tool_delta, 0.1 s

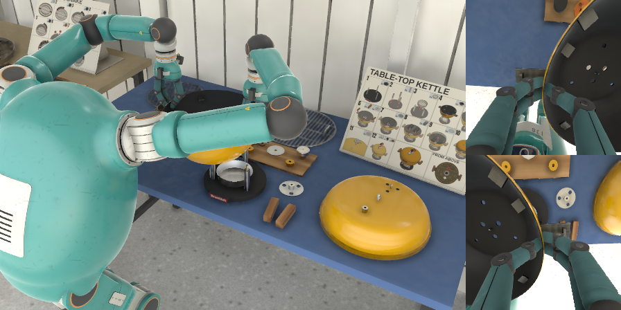R 64 749 1224, -1 100 -1, 87 0 -50, 0, tips 0 -9 144, 12 3 146, -12 4 145. L -196 753 1366, 0 100 0, 87 -1 -49, 0, tips 0 9 145, 12 -4 145, -12 -4 145. Base. Camera 987, 0 57 82, 100 1 0

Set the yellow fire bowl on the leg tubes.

R505523499500500500500t500522486i500482490m500483491 L504524499499500500500t500478487i500515491m500515491 B500500500
